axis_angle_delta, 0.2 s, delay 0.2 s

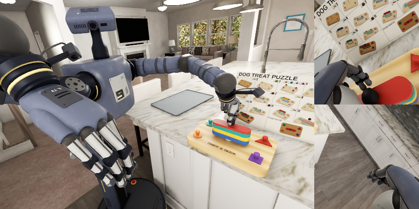R 366 -439 1232, 0 0 -100, 100 0 0, 96, tips 15 -12 123, 21 106 124, 4 106 125, -13 107 122, -28 104 102. L 619 59 1051, 0 0 -100, -30 -95 0, 36, tips 15 -21 124, 23 -73 125, 6 -71 126, -10 -40 66, -21 -39 60. Base. Camera 540 -584 1409, -35 85 -40, 94 34 -9

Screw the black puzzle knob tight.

right position: 0.0 0.0 0.1
left position: 0.0 0.0 0.2; rotation: 0.01 0.01 1.00 32.3; gripper: 3.0; thumb: 0.0 0.0 0.0; index: 0.0 0.6 0.0; middle: 0.0 0.5 0.0; ring: 0.0 0.0 0.0; little: 0.0 0.0 0.0
base: 0.0 0.0 0.0
